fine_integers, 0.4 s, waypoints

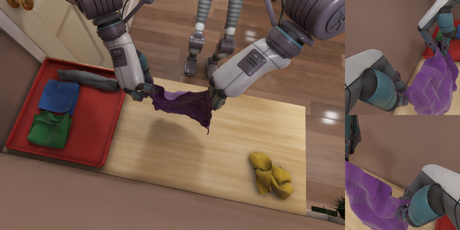R 755 -256 262, -6 36 -93, 99 13 -2, 0, tips 19 53 153, 32 62 155, 4 60 154. L 778 -74 325, 4 -2 -100, -73 68 -4, 0, tips 20 -52 153, 31 -63 155, 7 -61 154. Base. Camera 980 -177 765, -29 -1 -96, -14 99 3
75488,-25567,26245,-18724,-21283,-3303,0,1919,5318,15267,3164,6200,15479,355,5955,15364,77813,-7377,32523,-12424,28518,-489,0,1976,-5186,15350,3124,-6344,15525,665,-6121,15399,0,0,0

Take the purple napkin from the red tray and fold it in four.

76484,-26637,28013,-19935,-22138,-1843,0,2558,8698,13630,2755,3739,14250,670,4957,14862,77975,-7197,31468,-16591,27260,-1334,0,2564,-8852,13613,2770,-3694,14252,636,-5149,14821,0,0,0
